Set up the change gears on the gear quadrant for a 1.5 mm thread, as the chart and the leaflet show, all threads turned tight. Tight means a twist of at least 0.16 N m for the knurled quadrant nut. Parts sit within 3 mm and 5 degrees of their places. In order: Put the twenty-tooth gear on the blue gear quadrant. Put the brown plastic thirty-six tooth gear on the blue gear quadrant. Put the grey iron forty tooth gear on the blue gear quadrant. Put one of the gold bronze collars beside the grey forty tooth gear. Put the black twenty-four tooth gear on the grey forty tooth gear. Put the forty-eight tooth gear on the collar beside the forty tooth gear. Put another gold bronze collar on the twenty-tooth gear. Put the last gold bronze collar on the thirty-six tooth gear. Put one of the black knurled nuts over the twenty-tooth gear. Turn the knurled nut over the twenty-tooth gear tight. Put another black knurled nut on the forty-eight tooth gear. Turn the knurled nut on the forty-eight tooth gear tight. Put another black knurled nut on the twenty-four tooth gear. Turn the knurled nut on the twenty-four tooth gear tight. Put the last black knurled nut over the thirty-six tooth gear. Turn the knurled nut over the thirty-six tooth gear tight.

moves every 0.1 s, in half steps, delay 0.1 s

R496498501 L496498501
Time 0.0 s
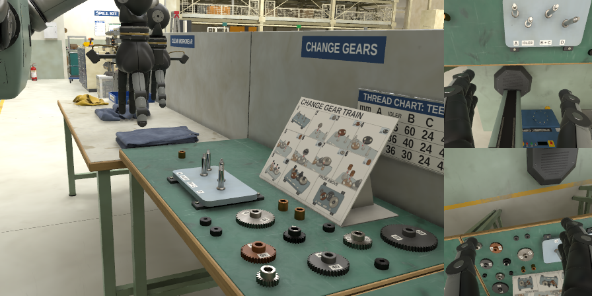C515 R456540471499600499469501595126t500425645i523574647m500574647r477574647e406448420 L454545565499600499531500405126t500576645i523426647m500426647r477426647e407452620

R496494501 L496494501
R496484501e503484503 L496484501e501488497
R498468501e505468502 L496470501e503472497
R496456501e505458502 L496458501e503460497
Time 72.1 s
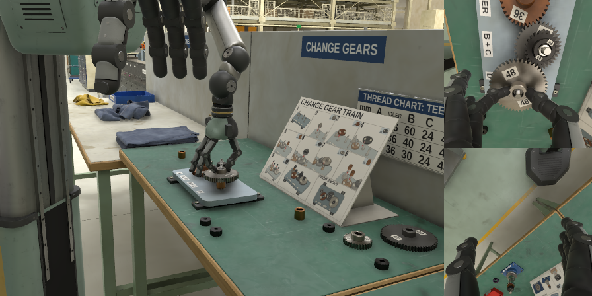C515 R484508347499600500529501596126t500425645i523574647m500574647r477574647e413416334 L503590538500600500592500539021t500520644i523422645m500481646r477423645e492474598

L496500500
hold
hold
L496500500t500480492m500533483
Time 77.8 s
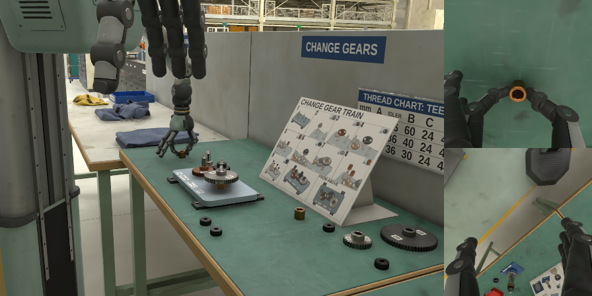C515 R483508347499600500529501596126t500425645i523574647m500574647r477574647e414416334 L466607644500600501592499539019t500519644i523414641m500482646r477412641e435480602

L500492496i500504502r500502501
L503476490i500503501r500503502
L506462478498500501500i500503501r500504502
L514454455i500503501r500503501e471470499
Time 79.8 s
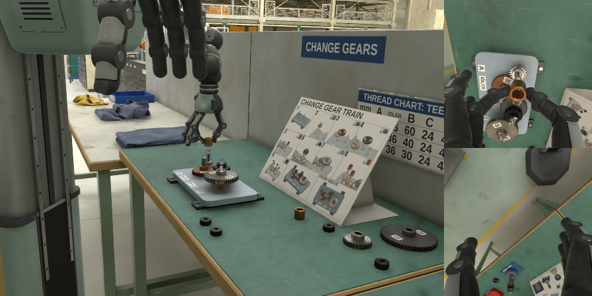C515 R483508347499600500529501596126t500425645i523574647m500574647r477574647e414416334 L492579583500600500591500541019t500519643i523423645m500482646r477423645e433469603

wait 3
L498500501
hold
hold
L496506500
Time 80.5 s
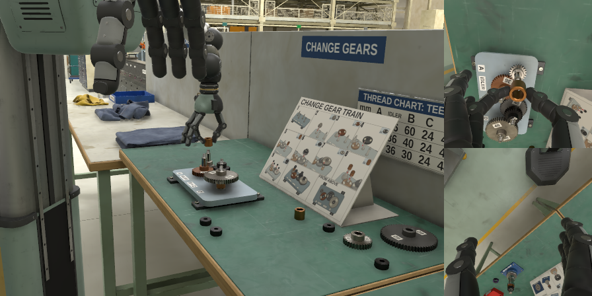C515 R483508347499600500529501596126t500425645i523574647m500574647r477574647e414416334 L492579583500600500591500541019t500519644i523423645m500482646r477423645e433469603

L496514500
L496520500
L497520499
L497516499
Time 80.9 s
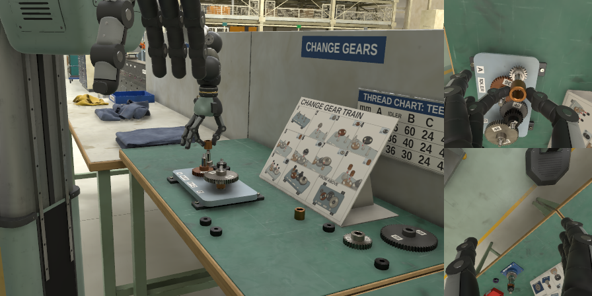C515 R483508347499600500529501596126t500425645i523574647m500574647r477574647e414416334 L492583583500600500591500541019t500519643i523423645m500482646r477423645e434470604

L498510501
L498508501
L499506498502500499500
L497506499
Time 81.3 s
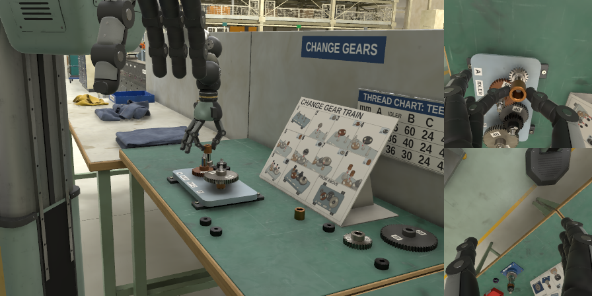C515 R483508347499600500529501596126t500425645i523574647m500574647r477574647e414416334 L492586583500600500591500541019t500519643i523423645m500482646r477423645e436471604

hold
L498502501
hold
hold
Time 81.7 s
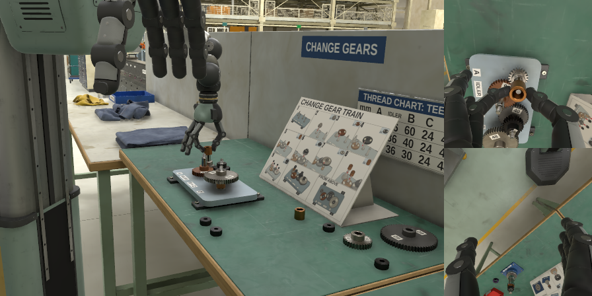C515 R483508347499600500529501596126t500425645i523574647m500574647r477574647e414416334 L492587583500600500591500541019t500519644i523423645m500482646r477423645e436471604

hold
L497512499e502510499
L498526501e513516499
L498524501e513510501
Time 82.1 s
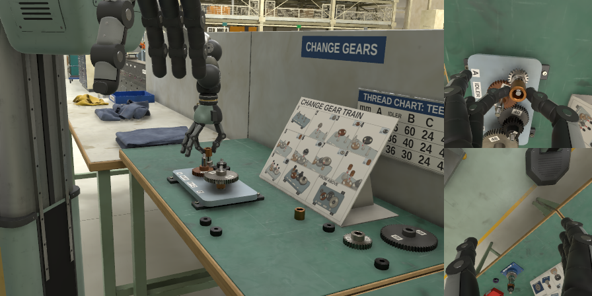C515 R483508347499600500529501596126t500425645i523574647m500574647r477574647e414416334 L492590583500600500591499541019t500519643i523423645m500482646r477423645e437473604

L498512501e504506500
L496508501500500500500
L496506501
hold
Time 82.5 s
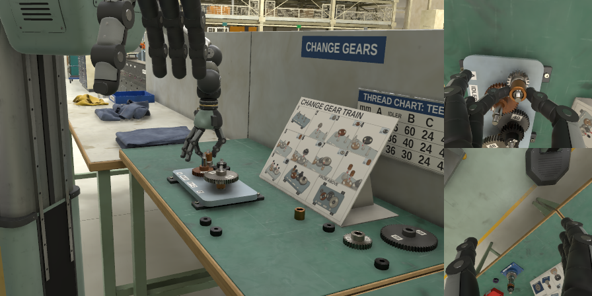C515 R483508347499600500529501596126t500425645i523574647m500574647r477574647e414416334 L492592583500600500591500540019t500519644i523423645m500482646r477423645e438473604

hold
Lt500477490m500536481
L496498501t500492497m500513495
Lt500501500m500500501
L498494501m500499500
L498478501
L499460498t500500499m500500499
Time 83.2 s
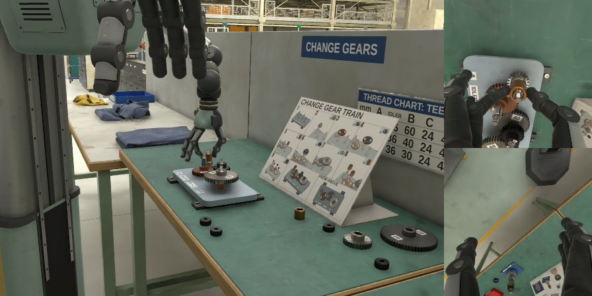C515 R484508347499600500529501596126t500425645i523574647m500574647r477574647e414416334 L492590583500600500591500540024t500521644i523423645m500480647r477423645e437472604

L503442490t500503500i500497499m500497499r500497499e481484497
L513434478500498500500t500508501i500489495m500493500r500490495e496486500
L539446448500494500500t500510501i500485491m500491500r500487493e539498510
L562468419500490500500i500483489m500493501r500483490
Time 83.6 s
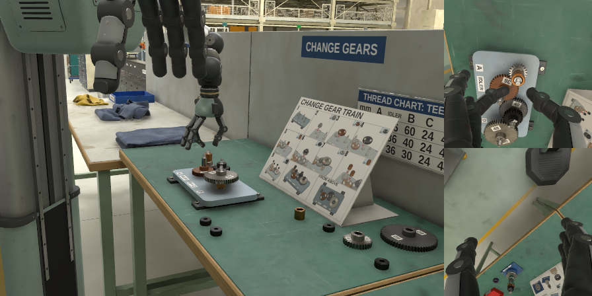C515 R483508347499600500529501596126t500425645i523574647m500574647r477574647e414416334 L494579580500600500591500542031t500525644i523416643m500476646r477417642e438470605

L577488407500488500500i500486490r500486491e646490515
L579502401500488500500i500490492r500489492e679474501
L576512400500488500500i500494495m500499500r500493495e685480482
L574516399500488500500m500499500
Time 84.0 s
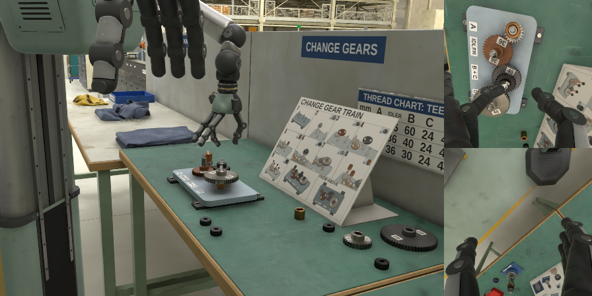C515 R484508347499600500529501596126t500425645i523574647m500574647r477574647e414416334 L511577559500600501587499549042t500531644i523400632m500471647r477401632e474467605

L575518397498488501500
L574518399497488499500i500499499r500499499
L573522402499488498500
L573526402500488500500
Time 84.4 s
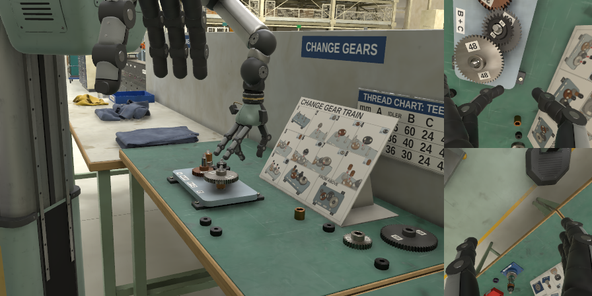C515 R483508347499600500529501596126t500425645i523574647m500574647r477574647e413416334 L530582534500600500581500558043t500531644i523398629m500470647r477398629e506470591

L575526403500488500500
L572528406499488498500e592518401
L566530413499490498500
L554528426499492498500
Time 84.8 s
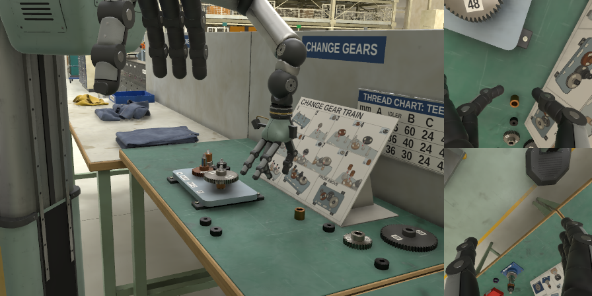C515 R484508347499600500529501596126t500425645i523574647m500574647r477574647e413416334 L544588516500600500576500564043t500531644i523398629m500470647r477397629e526474570

L540526443499494498500
L530524458499494498500
L519518477
L509514490
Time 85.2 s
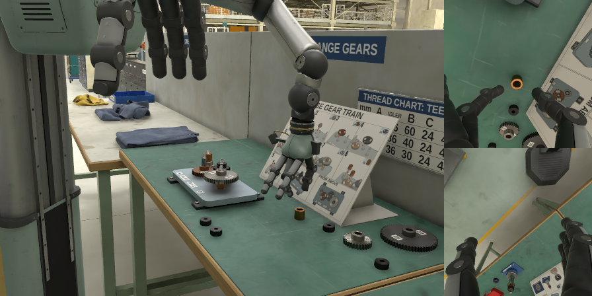C515 R483508346499600500529501596126t500425645i523574647m500574647r477574647e413416334 L553594504500600500573500568043t500531644i523398629m500470647r477397629e532478559

hold
hold
hold
hold
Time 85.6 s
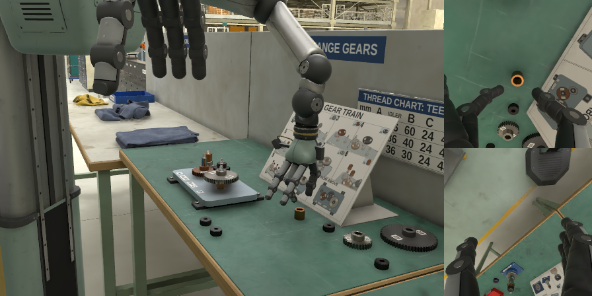C515 R483508347499600500529501596126t500425645i523574647m500574647r477574647e413416334 L554596503500600500573500568043t500531644i523398629m500470647r477397629e533479559

hold
L496514501
L496530500
L496536500
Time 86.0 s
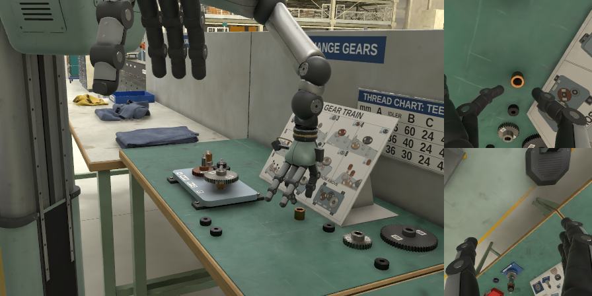C515 R483508347499600500529501596126t500425645i523574647m500574647r477574647e413416334 L553599503500600500573500568043t500531644i523398629m500470647r477397629e533481558

L498534501t500499501m500502500
L496528501t500496501m500505500
L498522501t500492500m500509500
L498516501t500489500m500511500
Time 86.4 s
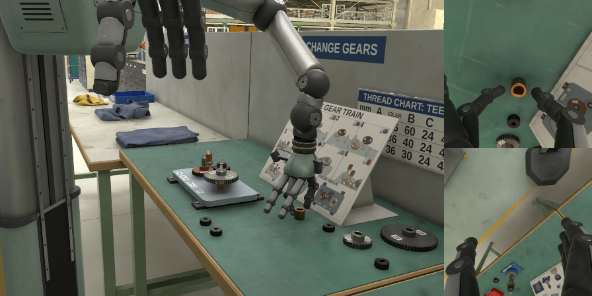C515 R483508347499600500529501596126t500425645i523574647m500574647r477574647e413416334 L553606503500600500573500568036t500528645i523398629m500475647r477397629e533485555

L496510501t500494500m500504500
Lt500491498i500502502m500513496r500502502
Lt500481492i500505504m500528487r500506505
Lt500471485i500506505m500541475
